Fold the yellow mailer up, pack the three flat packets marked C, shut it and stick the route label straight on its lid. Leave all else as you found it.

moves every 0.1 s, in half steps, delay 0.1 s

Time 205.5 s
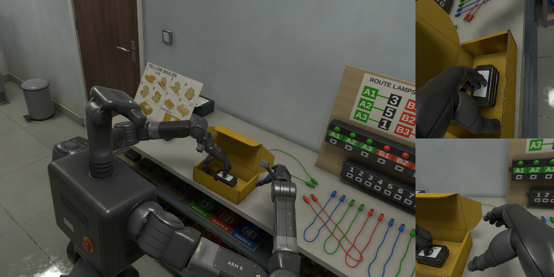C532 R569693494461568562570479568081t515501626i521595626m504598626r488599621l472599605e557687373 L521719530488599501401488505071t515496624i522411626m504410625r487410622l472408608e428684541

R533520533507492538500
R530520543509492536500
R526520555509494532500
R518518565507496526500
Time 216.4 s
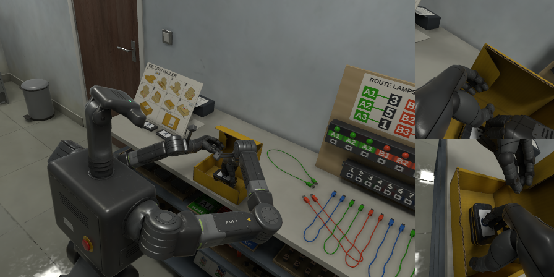C532 R536720519504599489472512595070t515504624i521588625m504591625r488590621l473589609e553685427 L529700544591542495494500400044t516480624i521422625m504420625r488419622l473417609e416718527

Ri500501500 L490500500500500500500
L446498488500520500500e429496525
Rm499501501 L420498493500532500500i500497500e389484540
L418498507500536500500
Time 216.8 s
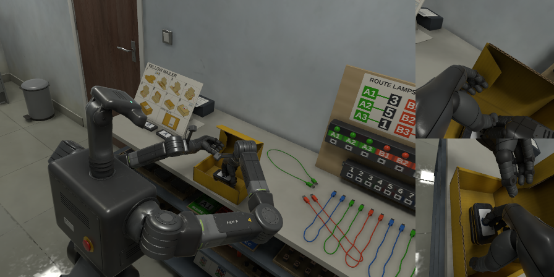C532 R536720519504599489471512595071t515504624i521589625m504591625r488590621l473589609e553685427 L524700543590542490489500401052t515486624i521419625m504420625r488419622l473417609e412718528

Ri500502501m499500502 L425500527500536500500
L427498539500536500500i499500500
L426498549500536500500i500502500
L426496553500534500500i500502500
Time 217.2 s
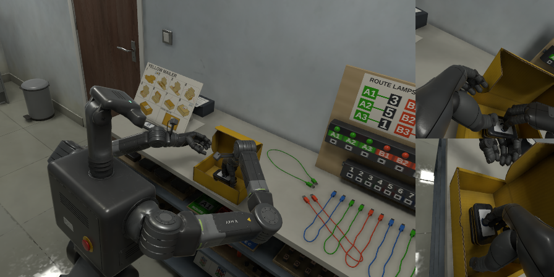C532 R536719519504599489472512595071t515504624i521589626m504591625r488590621l473589609e553685427 L509700547585542468465500406053t515487624i521418625m504420625r488419622l473417609e389711535

Ri501502500m500500501 L449496538500522500500
L479494519
Ri501502499
hold
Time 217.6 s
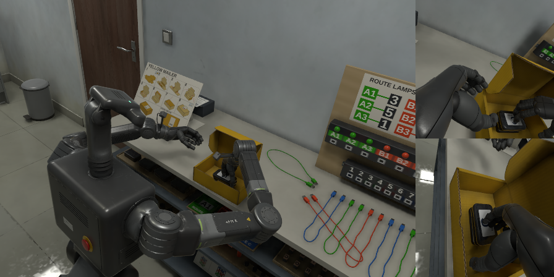C532 R536719519504599489472512595071t515504624i521589626m504590626r488590621l473589609e553685427 L501700554580542457453500412052t515487624i521419625m504420625r488419622l473417609e375699539

Ri500502499
R499494486i499500500 L494498500506500502500i500501500r500501500l500501500
R495458468 L484496503520500507500e486480505
R490428450498500500500m500501500r500501500 L476494505531502513500t500498500r500501500l500501500
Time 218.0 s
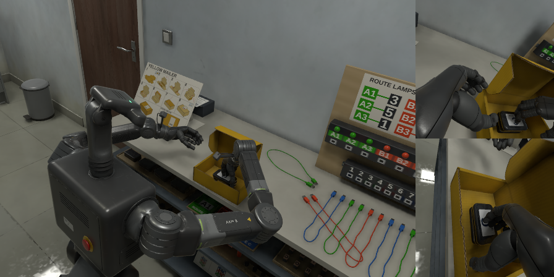C532 R536717517504599487472513595072t515504624i521591625m504591626r488590621l473589609e554684426 L499700554579546460453504412052t515487624i521420625m504420625r488419622l473417609e374698539

R484418437504502500500m500500499 L470490503535502515500t500493500i500503500m500502500r500501500
R484438439510508502500t500498500i500501500m500501499r500502500l499505498 L470492503535502517500t500498500i500501500m500501500r500501500l500501500
R486452458518516501500 L472492505537500515500t500501500i500501500m500501500
R491462482524522503500t500497500i500502500m500502500r500503500l499506498 L474494507535500515500t500502500m500501500r500501500l500502500
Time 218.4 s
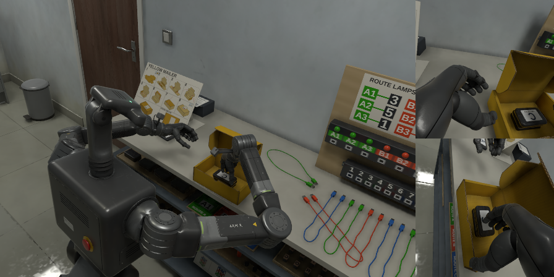C532 R533705507504600493475508597073t515503624i521591625m504591625r488591621l473590609e558680419 L494699556573561471451518415047t515483624i521422625m504421625r488420622l473418609e370693540

R494466492528526503500l499505498 L472496507535502515500
R494468494528526501500t500497500i500503500m500503500r500503500l499505498 L472496505535502515500t500498500i500501500r500502500
R492470494530526501500 L472496505535502515500t500499500
R492468496530526501500t500497500i500503500m500503500r500503500l500503499 L472494503535502515500t500498500i500501500l500501500
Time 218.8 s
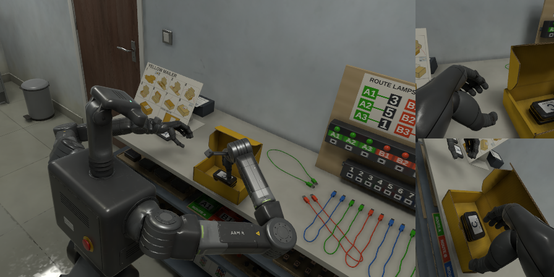C532 R531697507504599514495486599080t515499624i521594625m504594625r487595621l472596607e560682409 L487699558565575489447535423046t515483624i521422625m504422625r488422622l473420609e366689540

R492470494530526501500 L472494505535500517500t499500500i500501500m500501500
R492468498530526501500t500497500i500503500m500503500r500503500l500502499 L472496505537500517500t500499500m499500500r500501500
R492470502530526501500 L472496505537502515500t500494499i500504500m500502500
R494468510530526499500t500497500i500503500m500503500r500503500l500502499 L472498505535502515500t500499500i500501500m500500501r500501500l499501500
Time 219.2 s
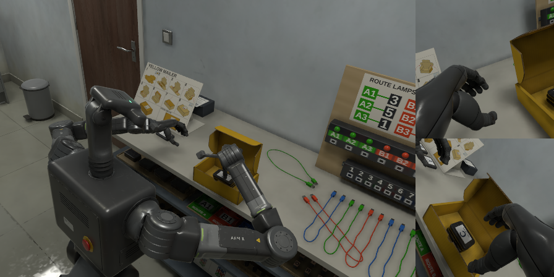C532 R530691507507594534513465593087t515496624i521598625m504597625r487598622l472597606e560685405 L481699561557582509442547433043t515481624i521424625m504423625r488423622l473420609e362686539

R497466518530528495500 L472498503535502515500t500493499i500504499m500502500
R499466530528528493500m500502500r500502500e489512538 L472498505535500515500t500502500i500499500r500501500l500502500
R502466540528528491500i500501500l500502499 L474498505535500515500i500499500l500501500
R506466548526526491500t500499500i500501500m500502500r500501500l500502499 L478498503529500513500
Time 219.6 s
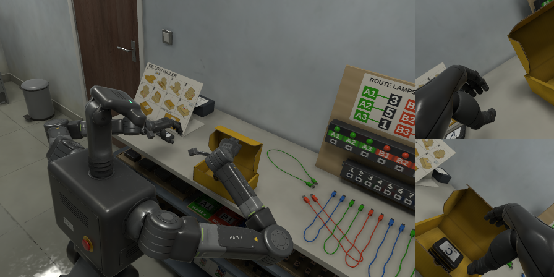C532 R530684514519585550529447580091t515494624i521600625m504600626r487600622l472599605e557688412 L475699563548583530436556447040t515480624i521425625m504424625r488424622l472422609e358684537

R508470554524526491500 L488498500
R516480563520522491500r500501500
R529494573516516493500
R541510581510510496500e482506543
